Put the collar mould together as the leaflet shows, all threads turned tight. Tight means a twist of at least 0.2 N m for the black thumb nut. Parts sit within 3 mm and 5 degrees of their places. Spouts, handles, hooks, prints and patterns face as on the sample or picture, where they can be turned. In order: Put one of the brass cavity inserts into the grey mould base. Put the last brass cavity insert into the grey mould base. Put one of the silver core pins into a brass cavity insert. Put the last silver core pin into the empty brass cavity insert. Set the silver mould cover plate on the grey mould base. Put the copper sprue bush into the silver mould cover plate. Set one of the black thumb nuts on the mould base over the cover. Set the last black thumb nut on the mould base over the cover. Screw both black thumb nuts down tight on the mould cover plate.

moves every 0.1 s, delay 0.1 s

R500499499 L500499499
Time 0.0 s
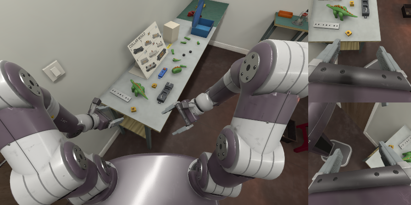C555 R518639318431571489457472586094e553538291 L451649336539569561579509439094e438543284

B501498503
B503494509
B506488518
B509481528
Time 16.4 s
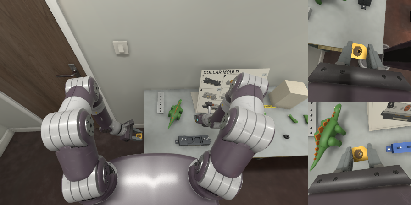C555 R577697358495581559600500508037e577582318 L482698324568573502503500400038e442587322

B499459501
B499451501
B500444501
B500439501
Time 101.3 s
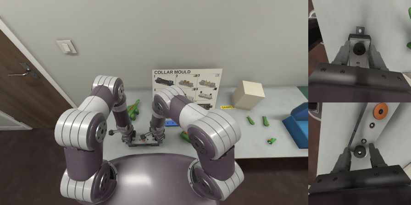C555 R506714325500600500434500575047e515588311 L463713325500600501498499600048e463586323

R500499499499446500500 L501499499500446500500
R500500499499446500500 L500499499500446500500
R500500499500446500500 L500499500500446500500
R500499500500446500500 L500499499500446500500
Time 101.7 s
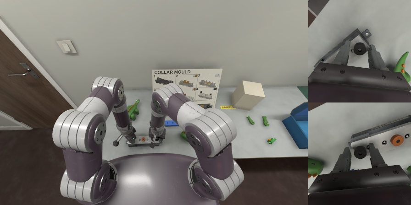C555 R506714325501600500400501503047e513588313 L463713325499600501425499566048e463586321

R501499499499446500500 L500499499501447500500
R501499499499446500500 L500500499501446500500
R500500499500447500500 L500500499500446500500
R500500499500446500500 L500499499501446500500
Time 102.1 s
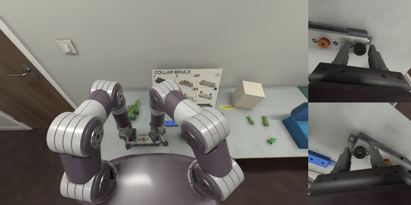C555 R506714325501600500430501429047e511587316 L463713324499600501400499491048e463587318

R500499499499446500500 L500499499501446500500
R501499499499446500500 L500499500501446500500
R500499500500446500500 L500499499500447500500
R500499500500446500500 L501499499501446500500
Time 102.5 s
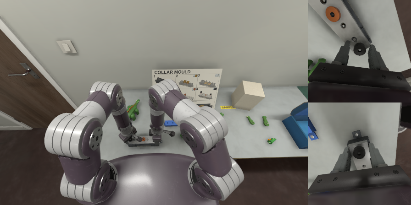C555 R506714325501600500504500400047e510587317 L463713325499600501439500421048e463587316

R501499499500447500500 L501499499501446500500
R501499499500447500500 L500499499501447500500
R500499499499446500500 L500499499501446500500
R500500499499447500500 L500499499501447500500
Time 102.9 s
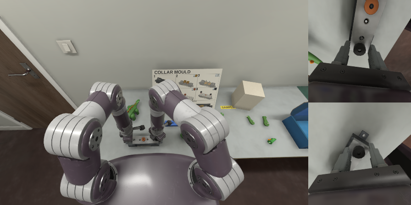C555 R506713325501600501576500435047e510587316 L463713325499600500517501401048e463587316

R500500499500447500500 L500500499501447500500
R500499500500447501500 L500500499501447500500
R501499499499451501500 L501499499501451500500
R500499499500469500500 L501499499500469500500
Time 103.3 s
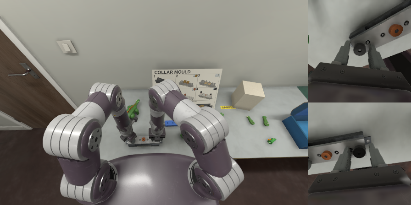C555 R506714325501600501599499511047e510587317 L463713325499600501583501444048e463587315

hold
R500499499500499500500 L500499499
hold
R501500499
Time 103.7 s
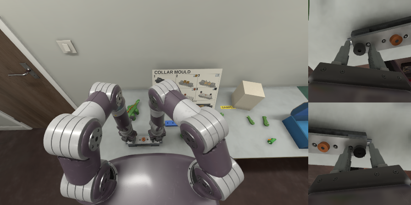C555 R506713325501600501596499529047e510587317 L463713325499600500592501460048e463587316

R501500499500504500472 L500499499500504500472
R501499499500523500500 L500499499500523500500
R501499499501543500500 L500500499500543500500
R501499499501553500500 L500500499500553500500
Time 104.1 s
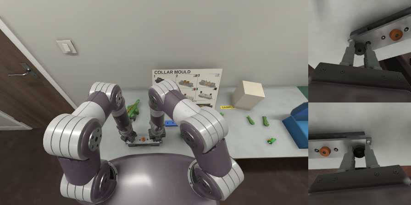C555 R506714325501600501600499506028e510587317 L463713325499600500580501440027e463587315

R501499499501555500500 L501500499499555500500
R501499499501554499500 L501500499499554500492
R502499499501555499500 L501500499499554500500
R502499499501555499500 L501500499499553500500
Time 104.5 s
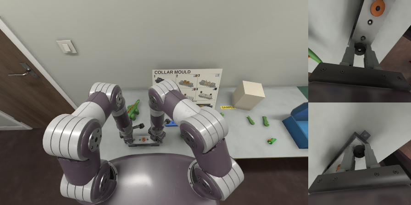C555 R506714325501600500573500431028e510587317 L463713324499600501510501401027e463587315

R502499499501555499500 L501500499499554500500
R502499499501554499500 L501500499499554500500
R502499499501553499500 L501500499499553501500
R502499498501554499500 L501500499499553501500
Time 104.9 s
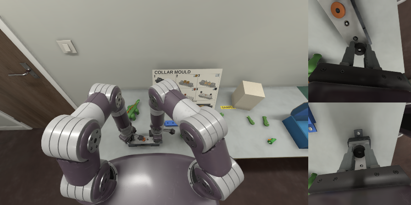C555 R506714325500600500498500400028e511587317 L463713325500600502434501425027e463587314

R502499498501554499500 L501500499499553501500
R502499498501554499500 L501500499499554501500
R502499498500554498500 L501500499499554502500
R502499498500554498500 L501500499499554502500
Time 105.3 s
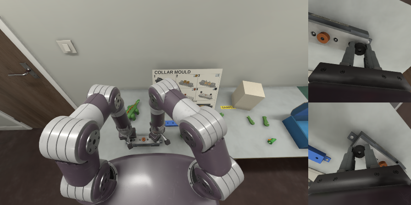C555 R506714325500600500426500433028e511587318 L463713324500600502400501497027e462587313

R502499498500554499500 L501500499499554501500
R502500497500554499500 L501500499500555501500
R502500497500555499500 L501500499500556501500
R501500497500555499500 L501500499500554501500
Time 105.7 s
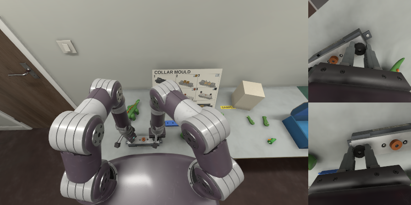C556 R506714325500600500400500508027e511587316 L463713324501600501429500570027e462587319

R501500497500555499500e503501495 L501500499500554501500e505500512
R501500498500553499500 L501500499500553501500
R501500498500554499500 L501500500500555501500
R501500498501554499500 L501500500500554501500
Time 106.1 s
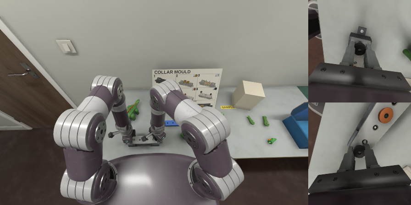C556 R506713325499600500438500579027e511587316 L463713324501600500503500600027e463586322

R500500498501554499500e496500503 L501500500501554501500e504501504
R500500498500553499500e497500501 L501500500501553501500
R500500498501554500500e498500501 L501500500501554501500
R500500499501554500500e497501502 L501500500501554501500
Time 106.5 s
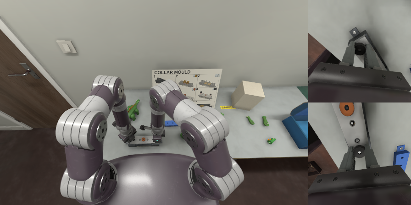C555 R506714325500600501516500599027e511588317 L463714324500600500575500566027e463587324

R500500499501550499500 L501500500501550501500
R500500499501531499500 L501500500501531501500
R500500499501511500500e497500503 L501500500501511500500
Re511503483
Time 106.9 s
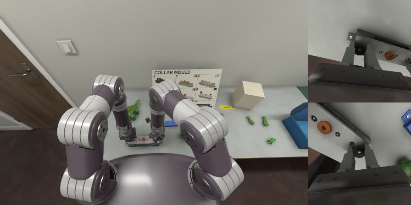C555 R506714325500600500567500574027e511588317 L463714324500600500599500513027e463587324

Re511504483
Re512504482
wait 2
R500500499501478500520 L501500500501477500520
R500500499500456500500 L501500500501455500500
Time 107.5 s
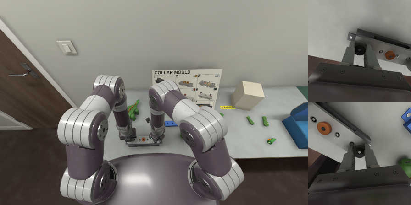C555 R506715325500600500568500574027e510588318 L463714324500600500599500512027e464587324

R500500499500448500500 L501499499501448500500
R500500499500447500500 L500499499501448500500
R500500499500447500500 L500499499500448500500
R500499499500447500500 L500499499500448500500
